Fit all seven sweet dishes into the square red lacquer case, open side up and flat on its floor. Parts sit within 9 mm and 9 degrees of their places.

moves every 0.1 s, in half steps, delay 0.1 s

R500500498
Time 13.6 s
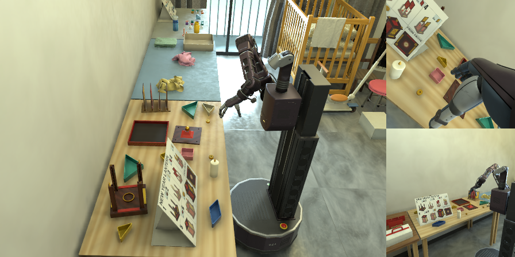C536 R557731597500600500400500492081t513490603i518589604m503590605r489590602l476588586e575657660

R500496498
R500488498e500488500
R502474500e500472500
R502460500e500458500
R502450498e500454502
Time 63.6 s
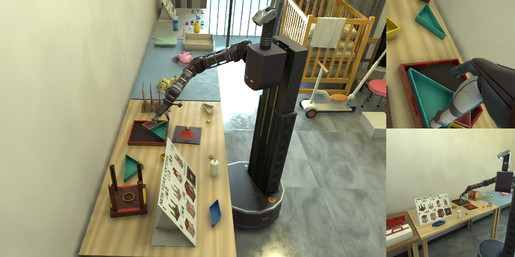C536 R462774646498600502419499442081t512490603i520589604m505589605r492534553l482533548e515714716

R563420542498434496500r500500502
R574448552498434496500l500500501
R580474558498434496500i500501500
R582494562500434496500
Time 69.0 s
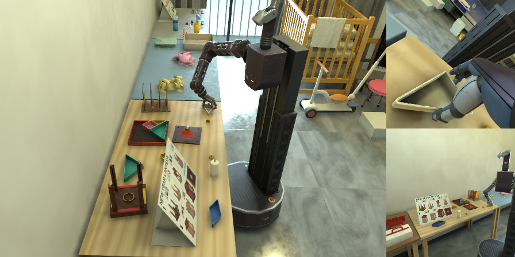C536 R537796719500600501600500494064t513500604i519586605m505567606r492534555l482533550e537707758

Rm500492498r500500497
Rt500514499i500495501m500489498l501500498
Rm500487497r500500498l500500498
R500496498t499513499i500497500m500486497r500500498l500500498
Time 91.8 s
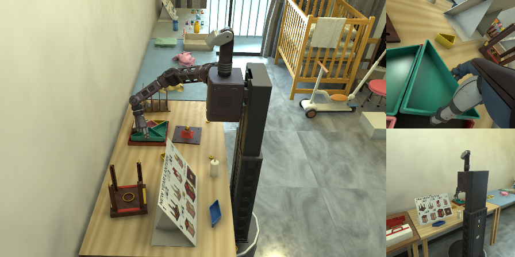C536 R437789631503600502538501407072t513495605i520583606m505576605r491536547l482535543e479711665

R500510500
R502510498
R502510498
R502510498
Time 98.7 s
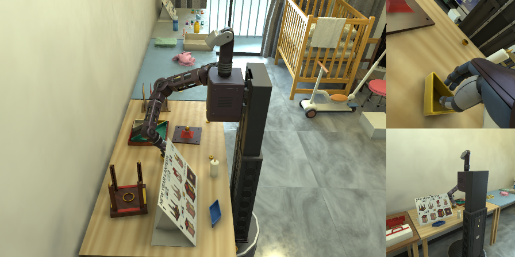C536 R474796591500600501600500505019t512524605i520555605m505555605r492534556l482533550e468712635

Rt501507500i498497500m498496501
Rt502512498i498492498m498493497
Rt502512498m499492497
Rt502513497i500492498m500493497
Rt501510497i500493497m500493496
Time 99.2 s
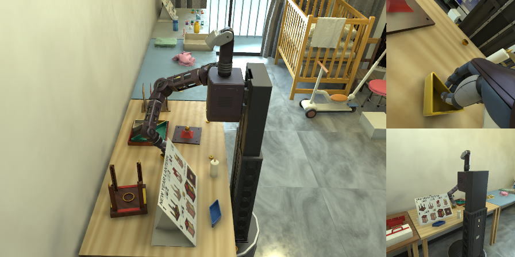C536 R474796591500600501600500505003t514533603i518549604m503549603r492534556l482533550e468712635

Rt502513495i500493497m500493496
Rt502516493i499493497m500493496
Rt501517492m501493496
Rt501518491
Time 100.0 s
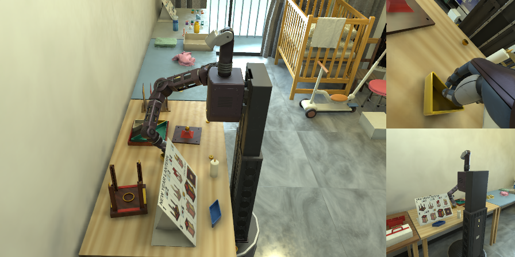C536 R474796591500600501600500505000t515537603i518549603m504546602r492534556l482533550e468712635

R500476500
R498452500500502500500e488464514
R494434500500512500500e489452526
R490430502500524500500e493452538
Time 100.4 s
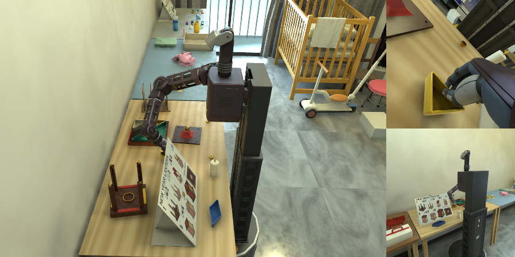C536 R473792591500600501600500505000t515537602i518549604m504546602r492534556l482533550e467709637

R484432506498538500500e502458554
R480440513498546500500e508462560
R475446519498554502500e514464566
R471454527498558504500e520464571
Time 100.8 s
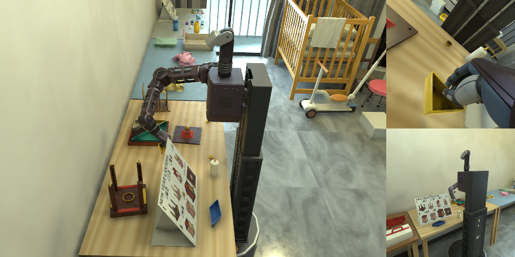C536 R470779593499600500598501482000t515537602i518549604m504546602r492534556l482533550e466700646

R469466533498562506500
R469476541500562506500
R471488543500562508500
R473496545500562508500
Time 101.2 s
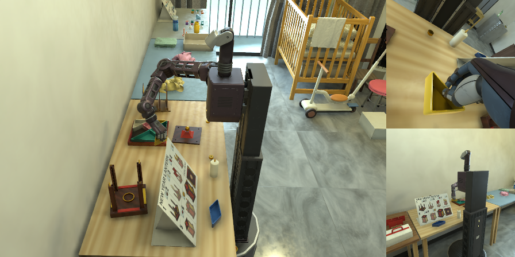C536 R464771599496600500582504444000t515537602i518549604m504546602r492534556l482533550e471694661

R477502545502562506500e538488555
R477504545502562504500e537484551
R479508543502560504500
R479510543502560504500
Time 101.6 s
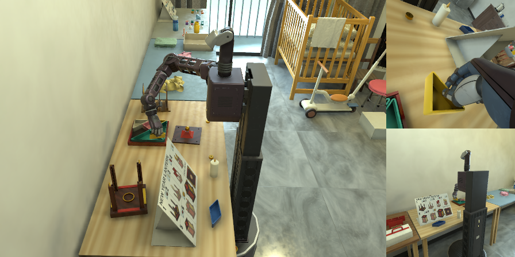C536 R458771609492600504551507414000t515537602i518549604m504546602r492534556l482533550e479692672

R481510543502562502500
R479510543500562502500
R481510543500562500500
R481508545500562500500
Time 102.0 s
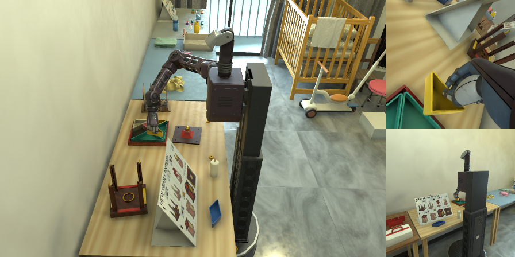C536 R454774618493599508510508401000t515537602i518549604m504546602r492534556l482533550e486691680

R479508545498562498500e535506527
R479508545498562498500e537510527
R477510547496562498500e533508523
R475508547496562500500e527508517
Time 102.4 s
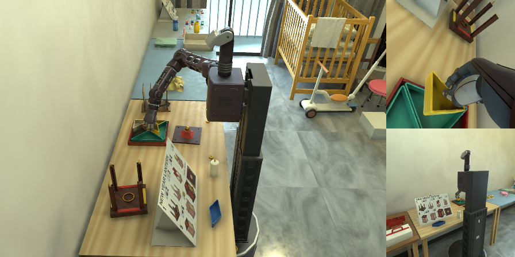C536 R450775627498600509468507406000t515537602i518549604m504546602r492534556l482533550e493691685

R469508545494562500500
R465508543494564500500
R461510543492564500500
R457510541492562500500
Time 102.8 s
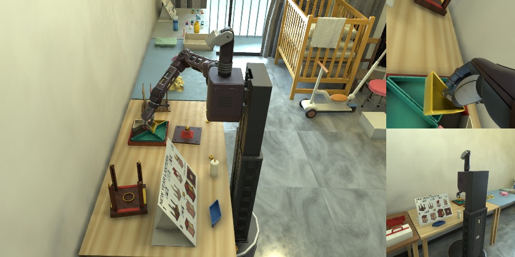C536 R444777637501600505431504428000t515537602i518549604m504546602r492534556l482533550e498694689

R453512541494558502500
R453514537496554502500
R457518531498548502500
R461518527498540502500
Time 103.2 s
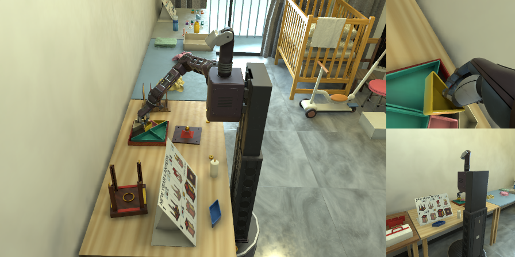C536 R435780645502600500408501460000t515537602i518549604m504546602r492534556l482533550e500700689

R474512515500524502500
R490504504
hold
hold
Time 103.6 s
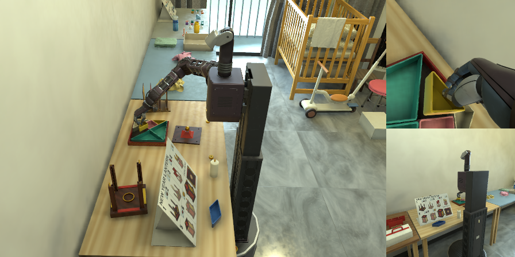C536 R429783649501600499402500478000t515537602i518549604m504546602r492534556l482533550e499704687

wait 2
R502500500
R504502502498500500500
R504504502
R502508500498500500500
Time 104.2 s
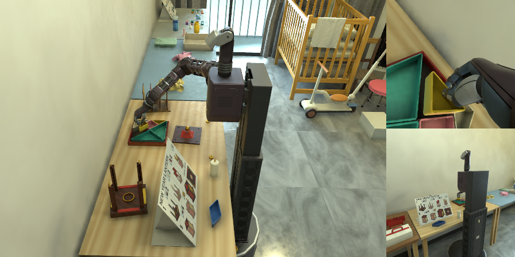C536 R429783649501600499402500478000t515537602i518549604m504546602r492534556l482533550e500704687

R502510498
R502512498
R502512498
R502512498
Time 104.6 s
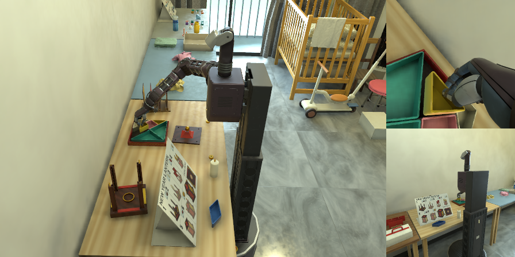C536 R430785650501600498402500478000t515537602i518549604m504546602r492534556l482533550e500705687

R500510498
R500510498
R502510498
R502512498
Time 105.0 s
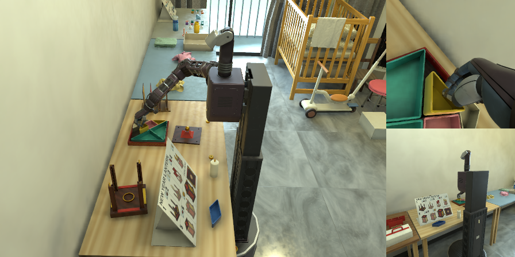C536 R430788649501600498402500478000t515537602i518549604m504546602r492534556l482533550e499706686

R502512498
R500510498
R500510498
R502510498
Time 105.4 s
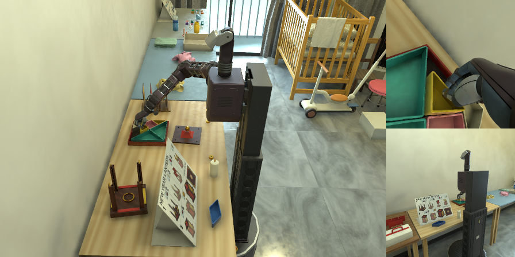C536 R430790649501600498402500478000t515537602i518549604m504546602r492534556l482533550e499708685

R502512498
R502512498
R500512498
R502510498
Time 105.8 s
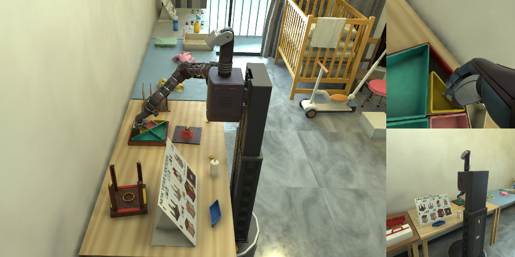C536 R430793649501600498402500478000t515537602i518549604m504546602r492534556l482533550e498710684

R502508498
hold
hold
Rt500517491m500494497
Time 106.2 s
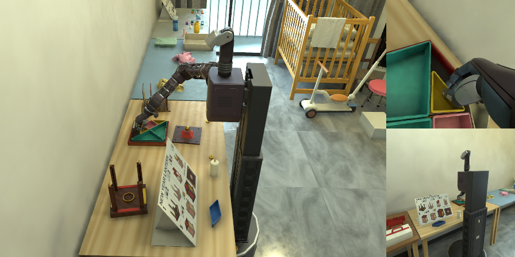C536 R430794649501600497402500478000t515537602i518549604m504546602r492534556l482533550e498711684

R500498500t500508497i500496499m500497499
Rt500499500i500501500m500501500
R500496498t500498500i500502500m500502500
R502490498t500496500i500504500m500504500
R504472496t499490501i500507501m500507502
R506452494t498489501i501507501m501508502
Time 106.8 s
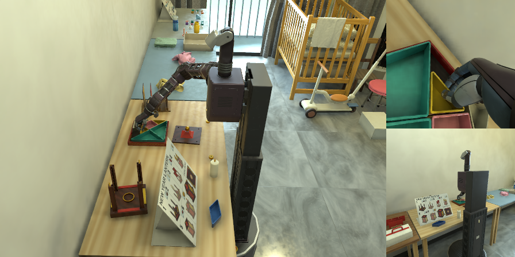C536 R430794649501600498402500478002t515535603i518551604m504548602r492534556l482533550e498710684

R512430490500498500500t498491501i501503501m501505502e513456524
R516414486500494500500i501500501e513446526
R520402483500484500500m501501501
R521398479500474500500t500499501i501499500
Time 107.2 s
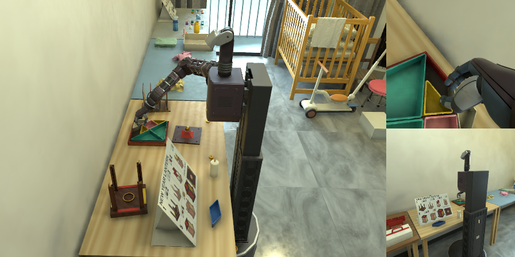C536 R431781648500600498403500477019t513524604i519557605m505555604r492534556l482533550e501703688

R523394477502466500500m500501501
R525394473502464500500
R525394471502460500500t500499500
R527396467502456500500
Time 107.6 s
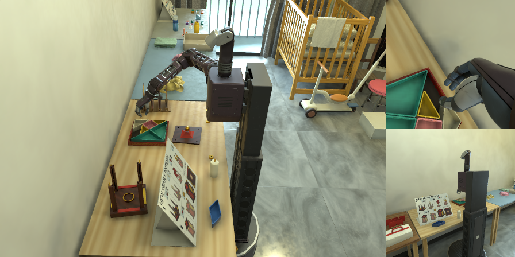C536 R436760644500600499409500458021t513523605i520556605m505556605r492534556l482533550e505691693

R529398463502454500500
R531400459500454500500
R533404455500452500500
R536410447500448500500
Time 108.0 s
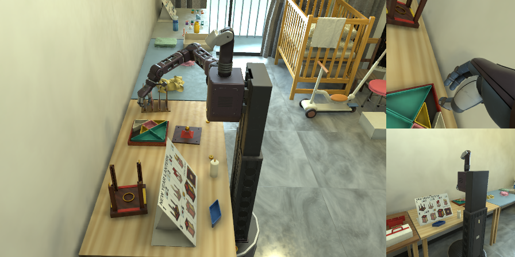C536 R441740638500600500426500432022t513522605i520556605m505556605r492534556l482533550e509684695

R540422435500446500500e482472491
R544436423500446502500
R545460411500448502500
R545480409500450500500
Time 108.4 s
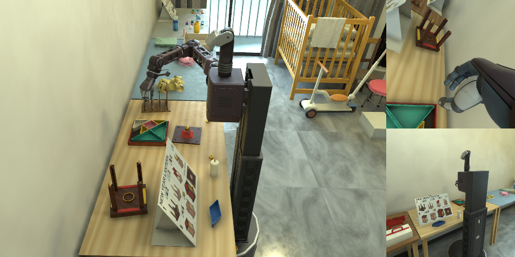C536 R449724626499600500455500411022t513522605i520556605m505556605r492534556l482533550e506679693

R530494437500466498500
R513500474
R504500496500498500500
hold
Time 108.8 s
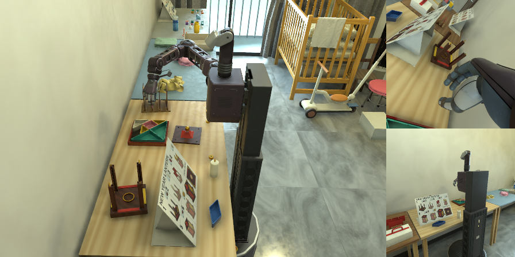C536 R455722613499600500477500403022t513522605i520556605m505556605r492534556l482533550e498678689

hold
hold
R498500496
R498500496
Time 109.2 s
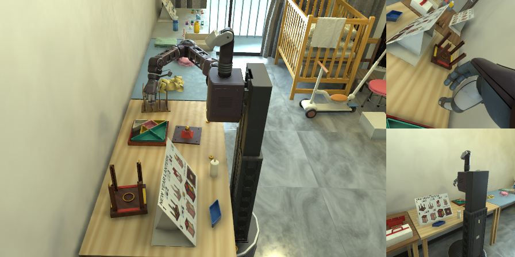C536 R456722614499600500477500403022t513522605i520556605m505556605r492534556l482533550e498678689

hold
R500498496
hold
hold
hold
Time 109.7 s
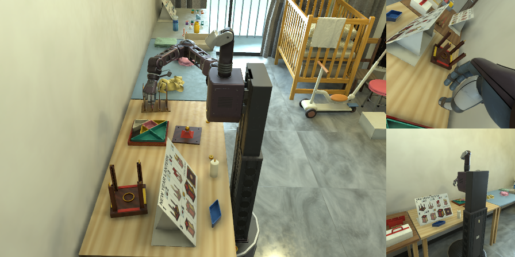C536 R455722613499600500477500403022t513522605i520556605m505556605r492534556l482533550e498678689

B499500503
B497501510
B495502522
B492503533
B489504544
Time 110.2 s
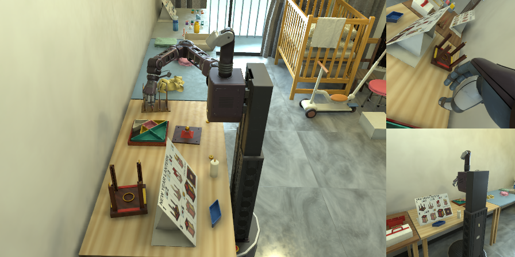C536 R455722610499600500480500402022t513522605i520556605m505556605r492534556l482533550e496678687

B486505554
B484505562
B483506568
B482506573
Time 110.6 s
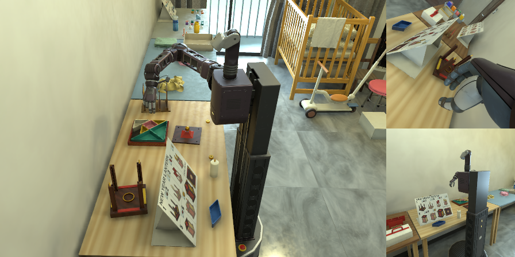C536 R458722592499600500496500400022t513522605i520556605m505556605r492534556l482533550e486678674

R502500498 B481506577
B480506578
B480507578
B481507576
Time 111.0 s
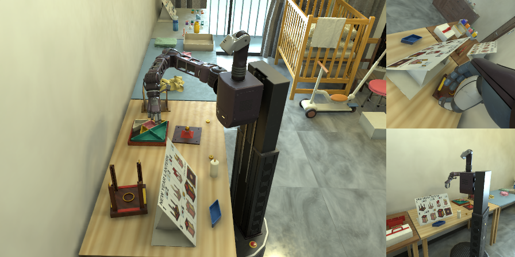C536 R466722567499600500518500402022t513522605i520556605m505556605r492534556l482533550e475678654

B481506574
B483505568
B485505561
B487505553
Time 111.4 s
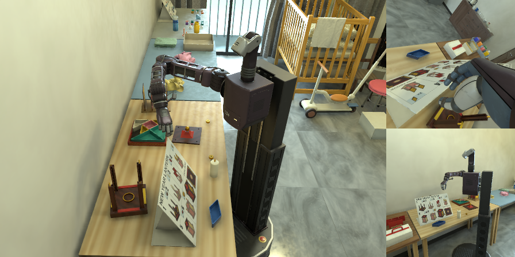C536 R480722546499600500539500408022t513522605i520556605m505556605r492534556l482533550e470678632

B489504543
B492503533
B495502522
B497501510
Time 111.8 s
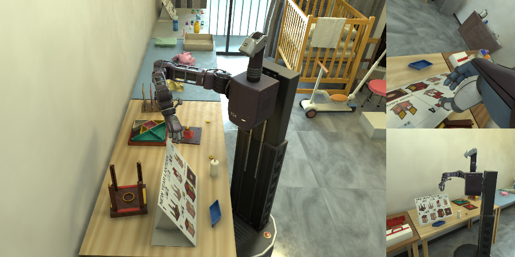C536 R491722534499600499551500414022t513522605i520556605m505556605r492534556l482533550e468678619

hold
hold
hold
hold
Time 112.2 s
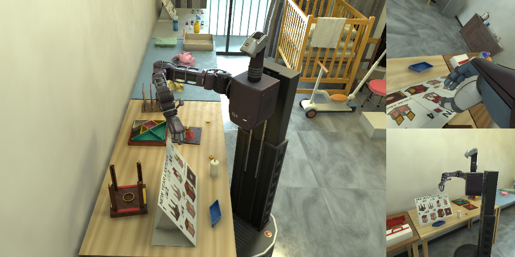C536 R492722533499600499553500415022t513522605i520556605m505556605r492534556l482533550e469678617

R516516490500494500500
R529534481500488500500
R543554469500478500500
R553566460500468500500
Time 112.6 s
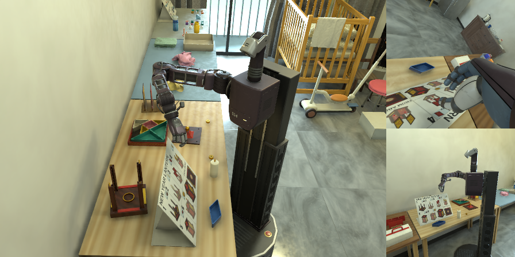C536 R495725531499600499556500417022t513522605i520556605m505556605r492534556l482533550e468679614

R559574454500458500500
R561578452500452500500
R563580450500448500500e505544398
R563580452500444500500
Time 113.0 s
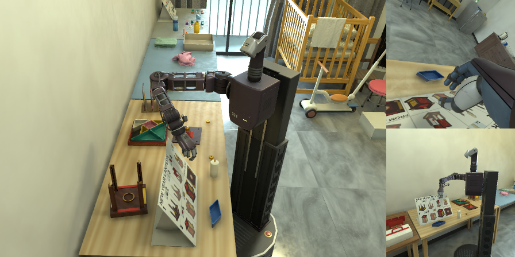C536 R505739523499600499576500435022t513522605i520556605m505556605r492534556l482533550e466687598

R563580452500442500500
R563582452500440500500
R561582454500442500500
R561582454500442500500
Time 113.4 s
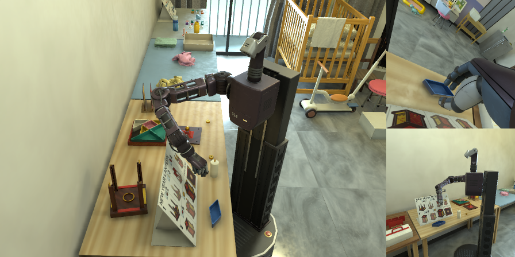C536 R517756513500600500595500470022t513522605i520556605m505556605r492534556l482533550e471697577

R561582456500446500500e563552406
R561580454498448502500e575548406
R559576456498454502500e582546414
R557570458500460502500e588544423
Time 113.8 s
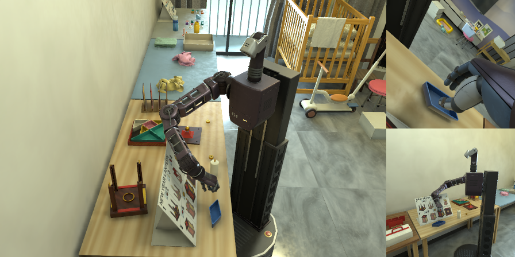C536 R529773504500600500600500508022t513522605i520556605m505556605r492534556l482533550e484709557

R549558465500470500500e578532440
R537544471498478500500e565526456
R520526483
hold
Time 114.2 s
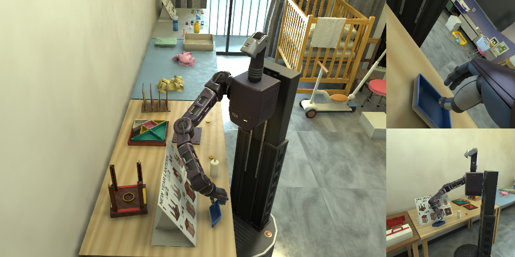C536 R539785497501600501595499531022t513522605i520556605m505556605r492534556l482533550e500716544

R500500500500500502500
hold
hold
R508516500500498500500
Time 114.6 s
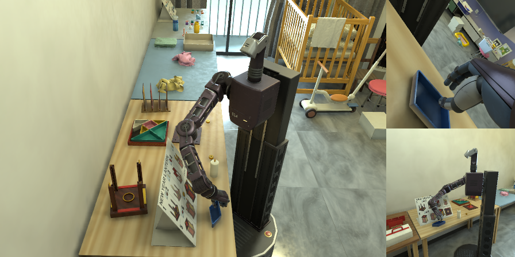C536 R539786496500600500595500532022t513522605i520556605m505556605r492534556l482533550e502717543

R512534498498496500500
R510542498
R504536498
R502528500
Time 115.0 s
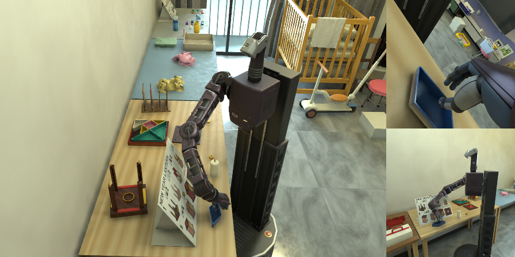C536 R541792495500600500594500534022t513522605i520556605m505556605r492534556l482533550e505720542

R502520502
R502512502
R500504500
hold
